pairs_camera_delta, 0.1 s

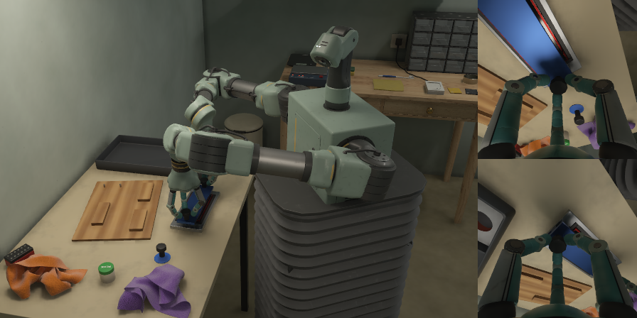R -114 68 1607, 1 87 50, -3 50 -87, 24, tips 0 -19 146, 17 11 146, -17 10 146. L -157 153 1456, 1 87 50, 96 14 -26, 29, tips 0 23 146, 19 -11 146, -20 -12 146. Base. Camera 915, -2 -87 -49

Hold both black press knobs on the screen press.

R: position x=+0 y=+0 z=+0 rotation rx=+0.1 ry=+7.8 rz=+4.3 grip=-1 thumb thumb_x=+0 thumb_y=-2 thumb_z=+0 index index_x=+1 index_y=+0 index_z=+1 middle middle_x=-1 middle_y=+0 middle_z=+1 | L: position x=+0 y=+0 z=+0 rotation rx=-0.5 ry=-32.5 rz=-18.8 grip=+5 thumb thumb_x=+0 thumb_y=+3 thumb_z=+0 index index_x=+2 index_y=-2 index_z=+0 middle middle_x=-2 middle_y=-1 middle_z=+0 | base forward=+0 left=+0 turn_left=+0.0
